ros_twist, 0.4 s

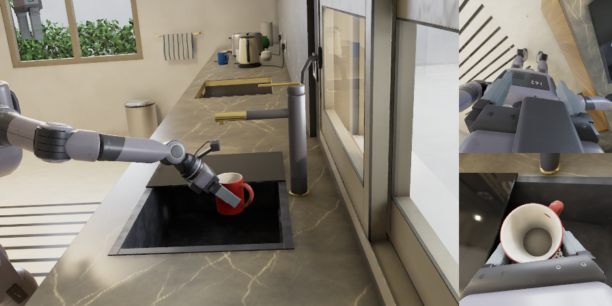R 493 -683 916, 64 -30 -71, -43 -90 -1, 81. L 279 -17 1362, 0 0 -100, 0 -100 0, 94. Camera -317 -1657 1449, 61 73 -31, 75 -66 -7

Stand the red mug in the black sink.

right_twist: {linear: {x: -0.003, y: -0.001, z: -0.047}, angular: {x: 0.00, y: 0.00, z: 0.00}}
right_gripper: {position: 0.071}
left_twist: {linear: {x: 0.000, y: 0.000, z: 0.000}, angular: {x: 0.00, y: 0.00, z: 0.00}}
left_gripper: {position: 0.094}
